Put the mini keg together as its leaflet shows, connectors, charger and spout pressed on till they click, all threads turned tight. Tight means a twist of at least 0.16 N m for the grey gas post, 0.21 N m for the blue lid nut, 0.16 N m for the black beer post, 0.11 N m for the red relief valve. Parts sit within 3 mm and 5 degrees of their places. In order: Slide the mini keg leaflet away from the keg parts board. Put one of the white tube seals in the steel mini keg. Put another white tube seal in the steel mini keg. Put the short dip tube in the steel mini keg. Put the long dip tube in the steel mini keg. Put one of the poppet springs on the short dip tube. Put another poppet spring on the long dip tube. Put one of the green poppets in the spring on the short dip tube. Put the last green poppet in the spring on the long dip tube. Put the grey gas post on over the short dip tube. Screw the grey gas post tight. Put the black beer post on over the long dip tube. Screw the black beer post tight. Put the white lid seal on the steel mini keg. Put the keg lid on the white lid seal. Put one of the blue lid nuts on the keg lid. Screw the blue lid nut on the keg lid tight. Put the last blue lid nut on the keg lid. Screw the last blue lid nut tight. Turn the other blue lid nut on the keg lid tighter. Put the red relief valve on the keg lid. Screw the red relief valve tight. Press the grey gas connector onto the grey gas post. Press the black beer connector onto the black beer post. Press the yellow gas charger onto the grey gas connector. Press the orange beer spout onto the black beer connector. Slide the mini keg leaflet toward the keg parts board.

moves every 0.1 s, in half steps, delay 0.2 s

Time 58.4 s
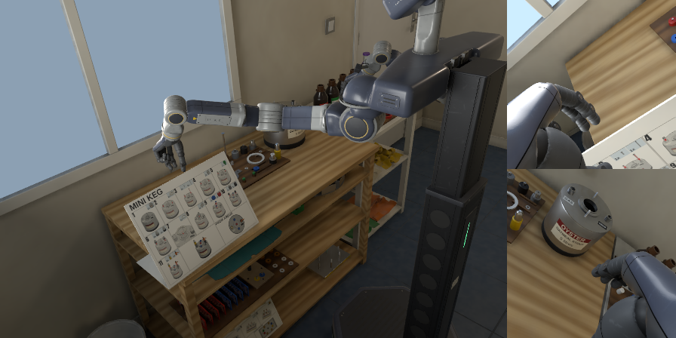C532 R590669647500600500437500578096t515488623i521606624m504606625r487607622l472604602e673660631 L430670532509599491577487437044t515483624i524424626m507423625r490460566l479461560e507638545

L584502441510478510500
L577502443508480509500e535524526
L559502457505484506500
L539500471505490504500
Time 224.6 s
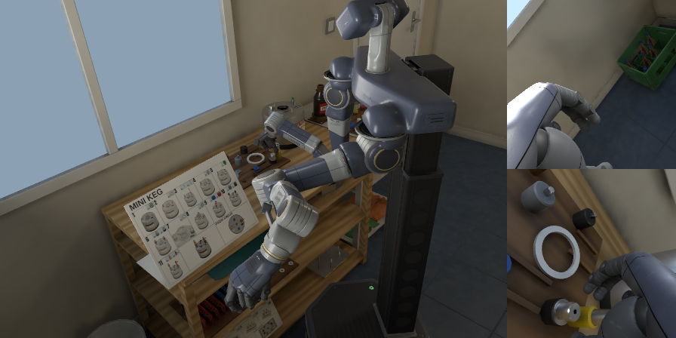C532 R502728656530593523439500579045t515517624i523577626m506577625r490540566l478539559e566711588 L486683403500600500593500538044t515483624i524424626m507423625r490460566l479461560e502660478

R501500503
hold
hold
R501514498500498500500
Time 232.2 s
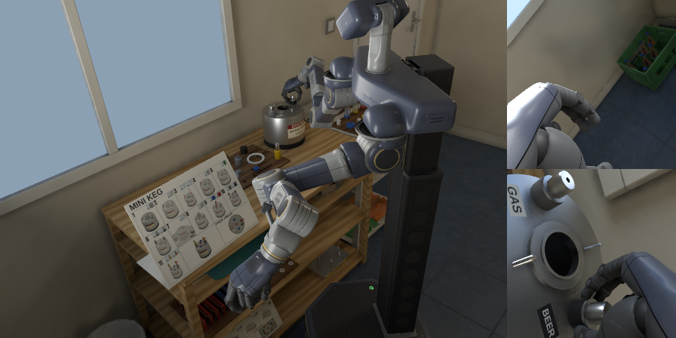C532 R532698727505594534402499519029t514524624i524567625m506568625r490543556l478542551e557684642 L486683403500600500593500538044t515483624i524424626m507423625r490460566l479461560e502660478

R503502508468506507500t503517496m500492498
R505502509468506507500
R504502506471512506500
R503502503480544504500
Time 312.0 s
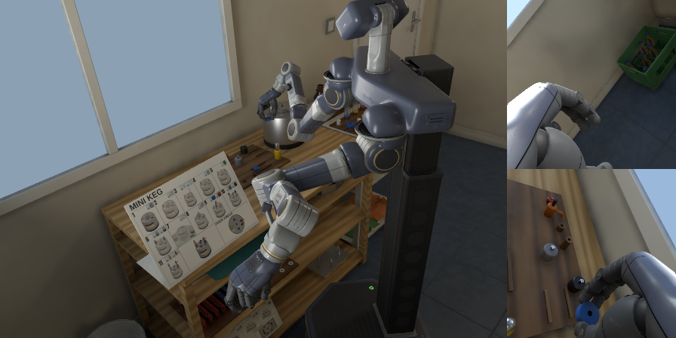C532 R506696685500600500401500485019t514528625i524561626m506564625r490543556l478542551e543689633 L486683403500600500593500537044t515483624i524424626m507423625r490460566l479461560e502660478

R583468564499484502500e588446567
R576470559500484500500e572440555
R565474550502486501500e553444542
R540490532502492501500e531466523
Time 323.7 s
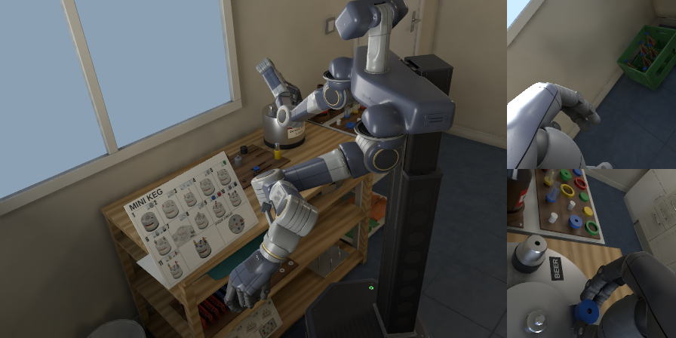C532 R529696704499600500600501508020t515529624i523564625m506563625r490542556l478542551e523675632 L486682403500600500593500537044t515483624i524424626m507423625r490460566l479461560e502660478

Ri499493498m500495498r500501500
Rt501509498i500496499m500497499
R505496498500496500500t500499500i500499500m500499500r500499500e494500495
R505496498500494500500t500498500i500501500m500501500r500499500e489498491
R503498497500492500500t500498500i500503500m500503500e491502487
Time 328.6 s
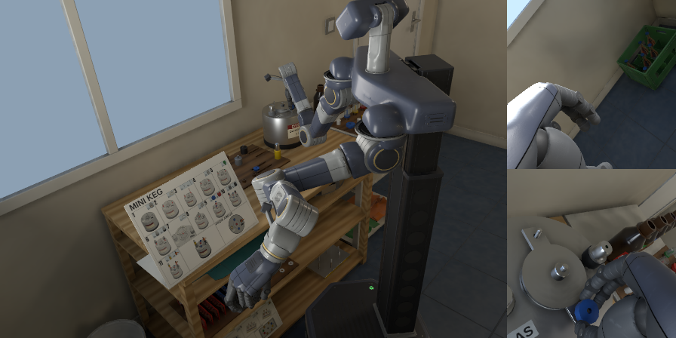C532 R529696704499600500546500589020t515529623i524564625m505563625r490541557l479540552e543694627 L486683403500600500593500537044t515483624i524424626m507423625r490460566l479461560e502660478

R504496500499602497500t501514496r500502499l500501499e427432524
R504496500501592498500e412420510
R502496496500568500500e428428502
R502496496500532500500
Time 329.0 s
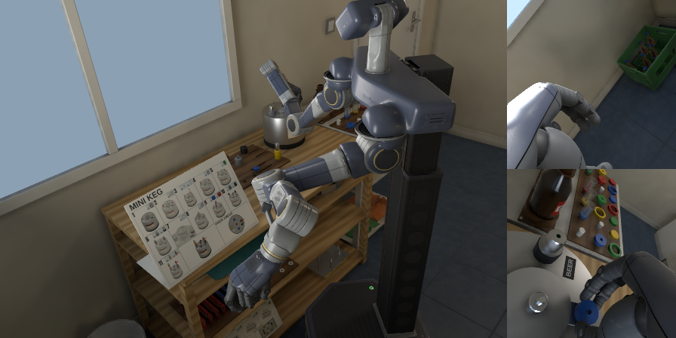C532 R529696704500600500598500521020t514528624i524563625m505562624r490543556l478542551e527679632 L486682403500600500593500538044t515483624i524424626m507423625r490460566l479461560e502660478

hold
hold
hold
R503496497500498500500t501507498i499496499m500497499e494498495
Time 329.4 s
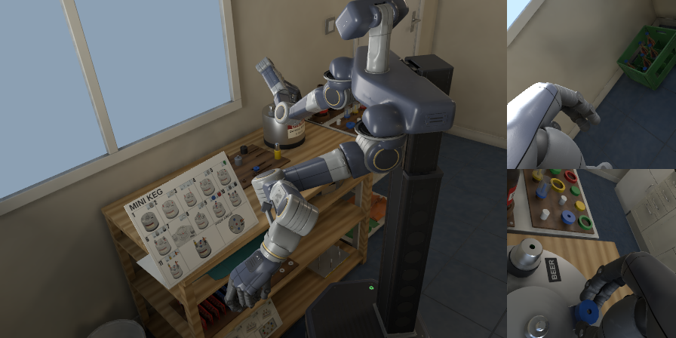C532 R529696704500600500600500507019t514529623i524564625m505563624r490543556l478542551e523674632 L486682403500600500593500538044t515483624i524424626m507423625r490460566l479461560e502660478

R503496497500494500500t500499500i500499500m500499500e489500491
R502496496502492501500t500499500i500502500m500502500e490502489
R502498496502484501500t500498500i500503500m500503500e488506483
R501498498500448500500t500497500i500504500m500504500e488530459
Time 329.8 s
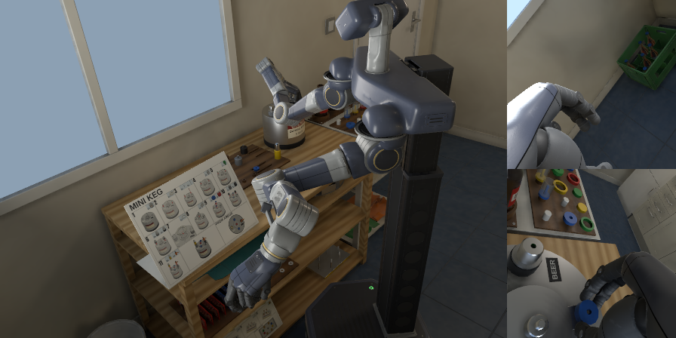C532 R529696704500600500599500510022t514527624i524565625m505564625r490543556l478542551e521675631 L486682403500600500593500538044t515483624i524424626m507423625r490460566l479461560e502660478

R501500498500412500500t500497500
R503498497500394500500t500498500
R503498497501390498500i500501500m500502500r500499502l500499501
R503498499503390499500i500501500m500503500r500498504l500498504
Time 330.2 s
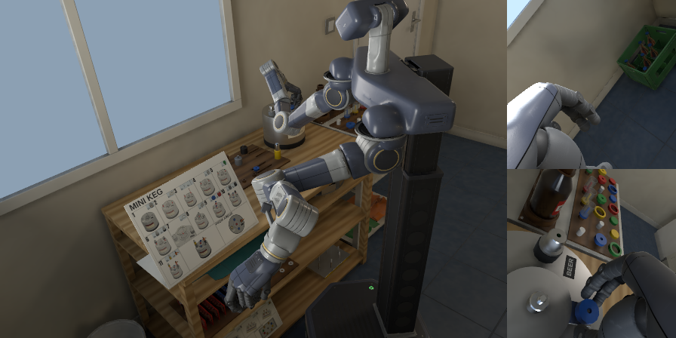C532 R529696704499600499578501562029t514524624i524569625m505567625r490543556l478542551e522685621 L486683403500600500593500538044t515483624i524424626m507423625r490460566l479461560e502660478

R503500499502390501500t501499501i500501500m501503500r500499503l501497504
R503500499500390500500i500501500r500499506l501499505
R503500499500390500500
R503498499499390502500r500499505l500500503
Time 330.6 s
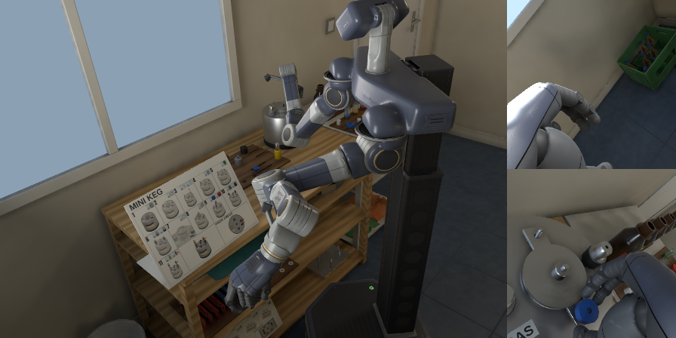C532 R529696703500600500506500600032t515523624i524570625m506570625r490541560l478539555e530693618 L486682403500600500593500538044t515483624i524424626m507423625r490460566l479461560e502660478

R503498499499390502500r500500502e539486553
R502498501499390502500r500500502l500500502
R504500500499390502500
R503500499499388502500l501500501
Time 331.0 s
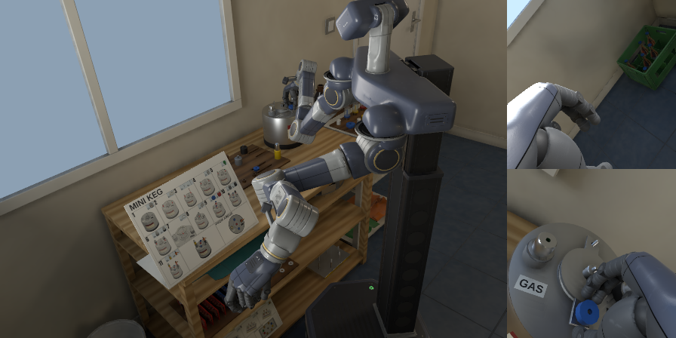C532 R529696704501600500431500572033t515523625i524570625m506571625r490540565l478539558e538691628 L486682403500600500593500538044t515483624i524424626m507423625r490460566l479461560e502660478

R503498499499392502500
R503496499499412502500e547458557
R503496499500430500500e572476544
R503498497500440500500e590480539
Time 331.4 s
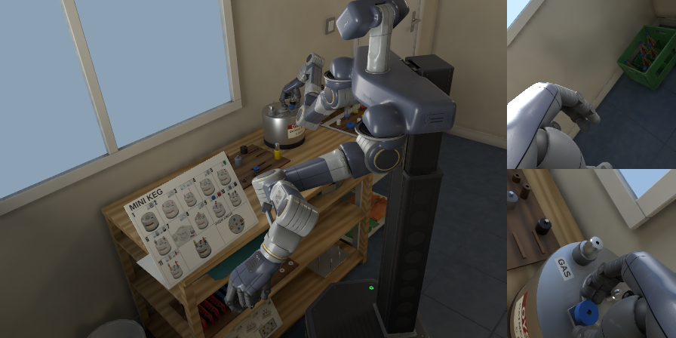C532 R529696704500600501400500504033t515523625i524570625m506571625r490540566l479539559e547682642 L486682403500600500593500538044t515483624i524424626m507423625r490460566l479461560e502660478

R506500496497450501500e576474531
R506500496497474501500
hold
hold
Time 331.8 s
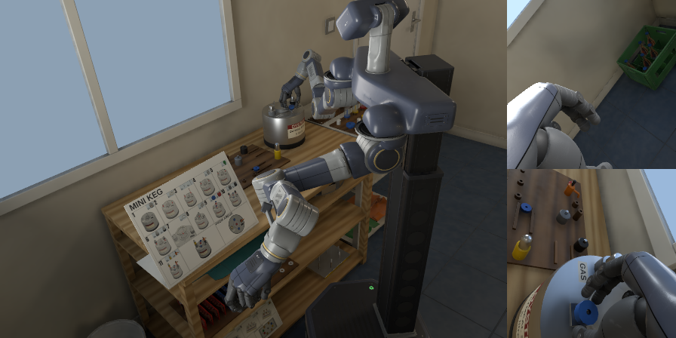C532 R529696704500600500405500469033t515523625i524570625m506571625r490540566l479539559e561677648 L486682403500600500593500538044t515483624i524424626m507423625r490460566l479461560e502660478

hold
Rt500506500i500495500m500496500
R503498499500504500500
R503498499500506500500t500506500i500495500m500496500
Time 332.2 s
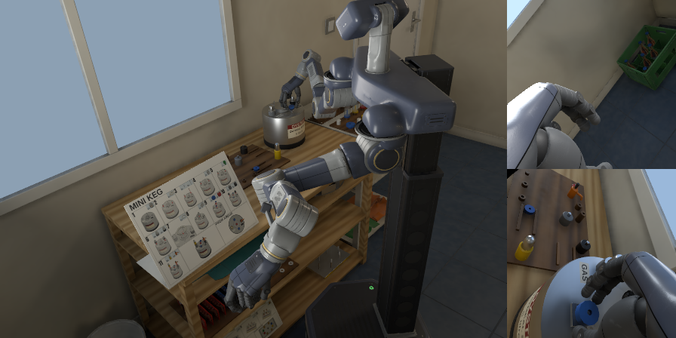C532 R529696704500600500405500469028t515526625i524568625m506569625r490540566l479539559e561677648 L486682403500600500593500538044t515483624i524424626m507423625r490460566l479461560e502660478

Rt500505500i500495500m500496500
R501498498500504500500t500500499i500495500m500496500
R501498498500506500500t500502499i499499500m500499500
Rt501509498i499497499m500498499r500500499l500500499
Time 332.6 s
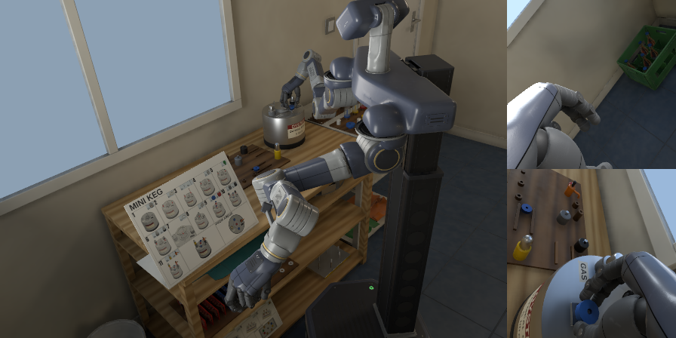C532 R529696704500600500404500473022t515527625i524563626m506565625r490540566l479539559e561678648 L486682403500600500593500538044t515483624i524424626m507423625r490460566l479461560e502660478

R503498499502512501500t501517496i499495498m500495498r500500497l500500497
R503498499502550501500t502520494i499493497m499493497
R501498498500588500500t502518494i499492497r500500497
R501498498500606500500i498491498m499492497r500500497l501501498
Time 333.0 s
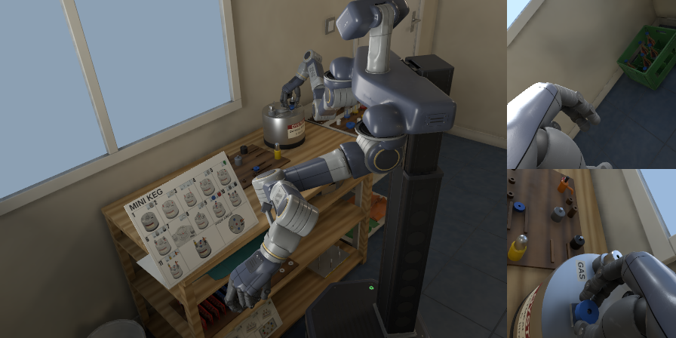C532 R529696704500600500401500490020t515530624i524564625m506565625r490540563l479540557e560682645 L486682403500600500593500538044t515483624i524424626m507423625r490460566l479461560e502660478

R501498498500610500500i498491498m500492497l501501498
R501498498500610500500r500500497l501501498
R503498499500608500500l500500498
R503498499500608500500r500501497l500500498e479526460
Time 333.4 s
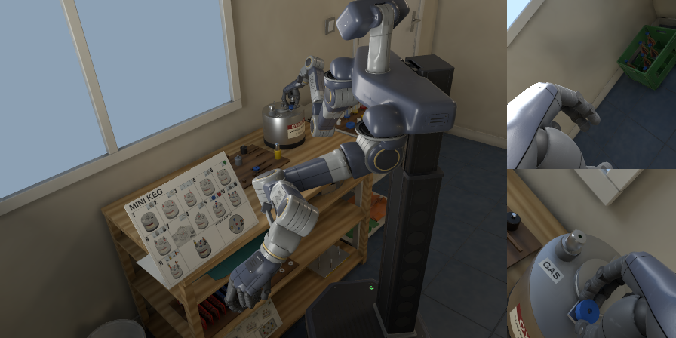C532 R529696703500600500424500565019t515530624i524564626m506565625r490540560l479541554e556694632 L486682403500600500593500538044t515483624i524424626m507423625r490460566l479461560e502660478

R503498499500610500500
R503498499500610500500t502517495r500501498l500501498
R503498499501610498500
R503498499499610497500r499501498
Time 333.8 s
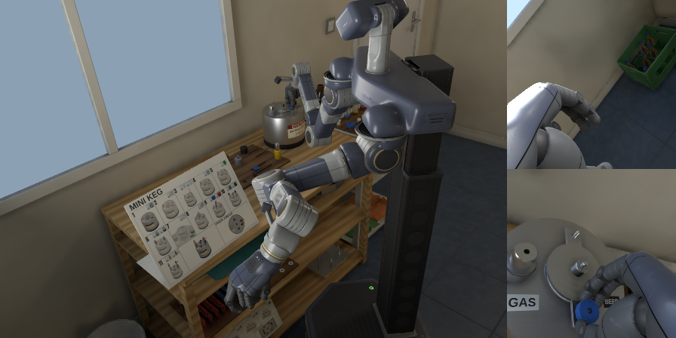C532 R529696703499600500496500600019t515530624i524564626m506565625r490541558l479541552e550698625 L486683403500600500593500538044t515483624i524424626m507423625r490460566l479461560e502660478

R504498500500610500500
R504498500500610500500e452454533
R505496498500610500500e443442533
R507496499500602500500e427432524
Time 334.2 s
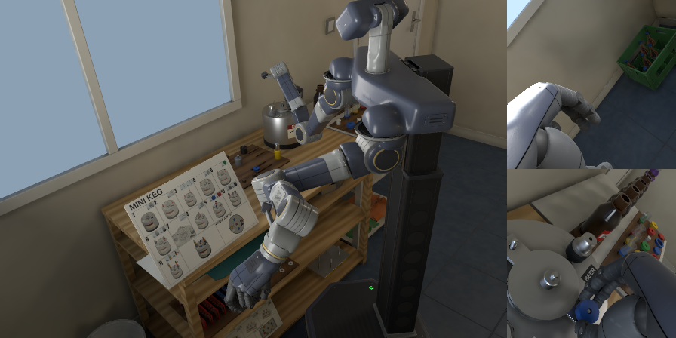C532 R529696704499600500571501570019t515530624i524564626m506565625r490542556l478542551e539691629 L486683403500600500593500537044t515483624i524424626m507423625r490460566l479461560e502660478

R507496499500592500500e413418513
R503496497499568497500e429426505
R502496496499532497500
hold
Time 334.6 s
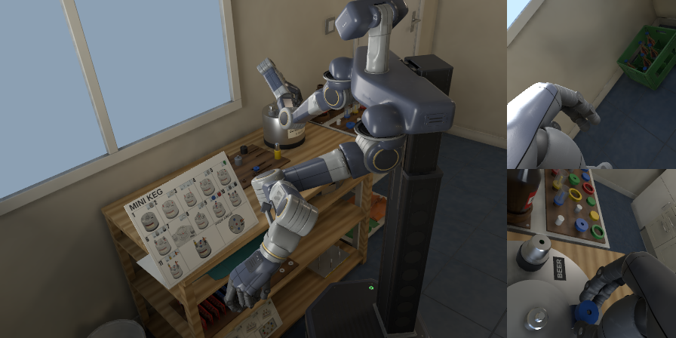C532 R529696704500600500599500511019t515529624i524563626m506564625r490542556l478542551e524676632 L486682403500600500593500537044t515483624i524424626m507423625r490460566l479461560e502660478

hold
hold
R504496495502496501500t500509498i499495499m500497499e494502493
R504496495502494501500t500499500i500499500m500499500e491502491
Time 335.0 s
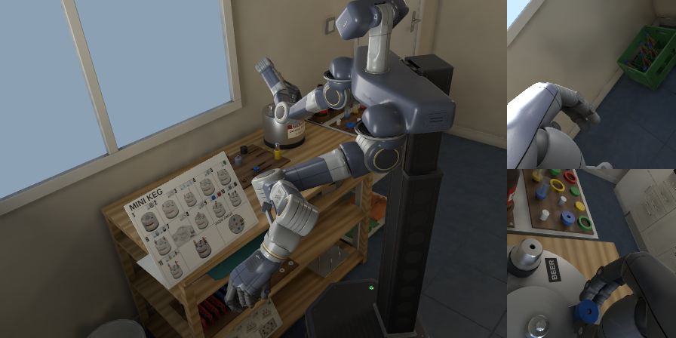C532 R529696704500600500600500507019t516530624i524563626m506564625r490542556l478542551e523674632 L486682403500600500593500538044t515483624i524424626m507423625r490460566l479461560e502660478

R503496497500492500500t500498500i500501500m500501500e491502491
R503498497500484500500t500497500i500503500m500503500e490506484
R503498499501448503500t499497500i500504500m500504500e489530457
R503500499499410502500t499495500i500507500m500506500r500499502l500499502
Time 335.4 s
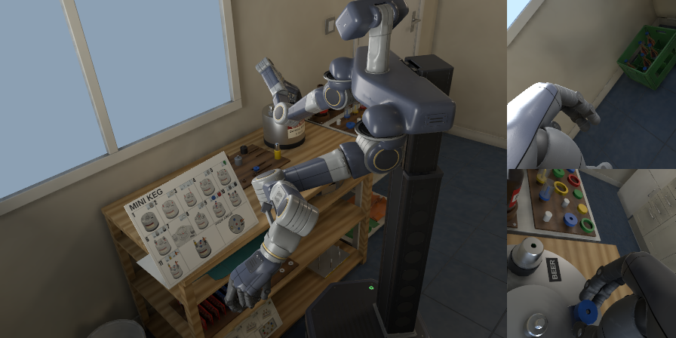C532 R529696704500600500599500514024t516527625i524565626m506566625r490542556l478542551e521675630 L486682403500600500593500538044t515483624i524424626m507423625r490460566l479461560e502660478

R503498497501392498500t499496500i500505500m500503500r500499506l501497503
R503498497503390499500i499502499r500500505l500498505
R503498499502390501500r500500503
R503498499500390500500t500501500r500500502l500500502
